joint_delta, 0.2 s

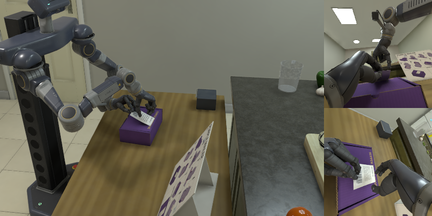R joints 16 73 -68 83 64 -78 0, 526 21 139, 2 -14 -99, 53 84 -11, 36, tips 15 21 124, 23 72 125, 7 73 125, -10 41 66, -21 39 60. L joints 63 40 -137 107 -87 -70 133, 452 39 126, 87 -40 -29, -40 -23 -89, 0, tips 15 -41 123, 23 -50 125, 6 -54 125, -11 -43 56, -22 -42 51. Torso joints 491. Base. Camera 1160 -1297 1008, -33 80 -50, 92 38 0

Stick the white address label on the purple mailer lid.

R501484492507486511506501t500501500i500500500m500500500r500500500l500500500 L498493479478485480518500t502490497i498507497m500504498r500501500l500500500
